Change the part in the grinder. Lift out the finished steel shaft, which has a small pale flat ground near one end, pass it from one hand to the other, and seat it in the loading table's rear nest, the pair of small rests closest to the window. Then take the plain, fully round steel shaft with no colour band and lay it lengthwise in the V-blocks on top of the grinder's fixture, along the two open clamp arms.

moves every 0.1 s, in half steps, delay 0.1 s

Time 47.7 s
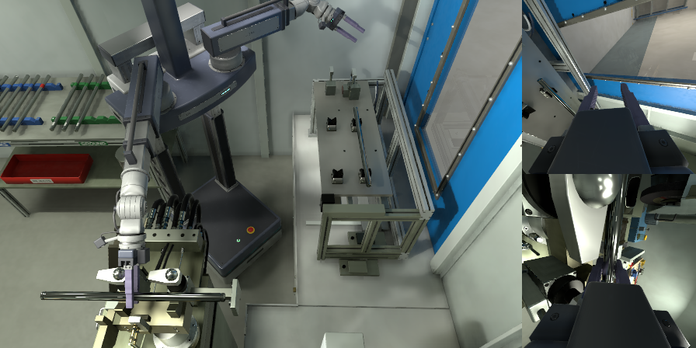C552 R403735326498562422499422438021e401696401 L589725605582547467543411483044e517696613

R501532508524502500500
R501522508518500500500
R501514508514498499500
R499506506508500499500
R499500506506502499500
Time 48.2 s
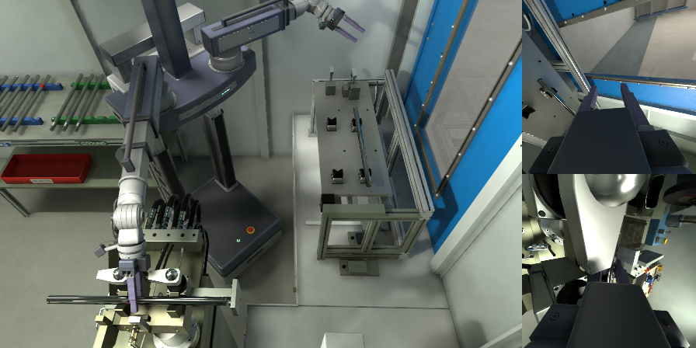C552 R403742327499574433498433426021e401696394 L589725605582547467543411483044e517696613

hold
hold
R500494504
hold
hold
R500502500502500500513
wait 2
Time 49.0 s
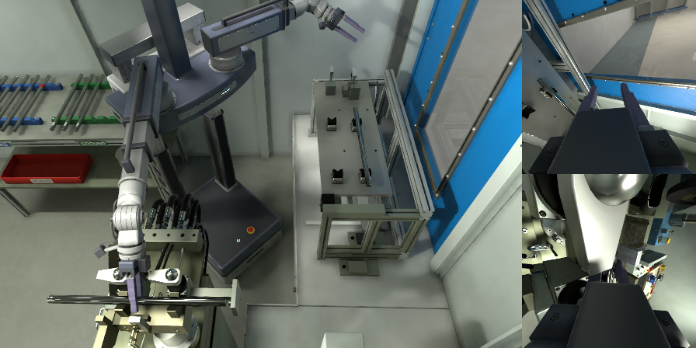C552 R403743327499575434498434425021e401696393 L589725605582547467543411483044e517696613

R500498504
hold
hold
R500498500498500500505
R500494504494500501500
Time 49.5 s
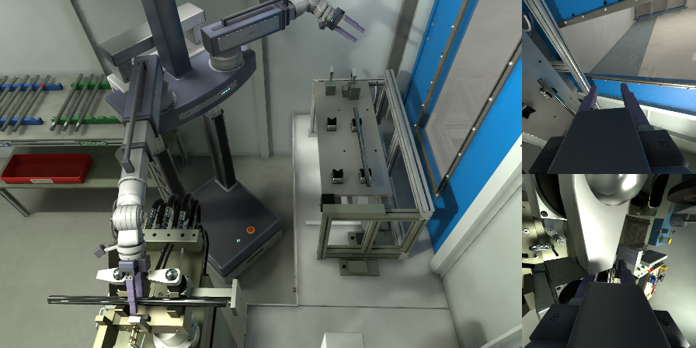C552 R403743327499576435498434424034e401696393 L589725606582546467543411483044e517696613

R501484514488500501500
R501472526482500502500
R500458544474502503500
R501446564468502503500
R504440574466502503500
